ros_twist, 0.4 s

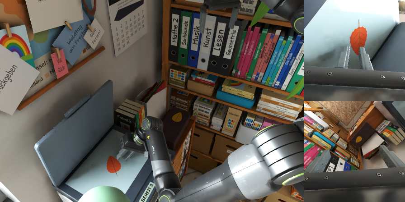R 594 120 759, 0 0 -100, 0 100 0, 110. L 456 544 309, 3 63 -77, 3 77 63, 20. Camera -86 560 1105, 71 -20 -67, -28 -96 -2

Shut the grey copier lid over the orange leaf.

right_twist: {linear: {x: 0.000, y: 0.000, z: 0.000}, angular: {x: 0.00, y: 0.00, z: 0.00}}
right_gripper: {position: 0.110}
left_twist: {linear: {x: -0.002, y: -0.051, z: 0.087}, angular: {x: -0.01, y: 0.00, z: 0.00}}
left_gripper: {position: 0.020}
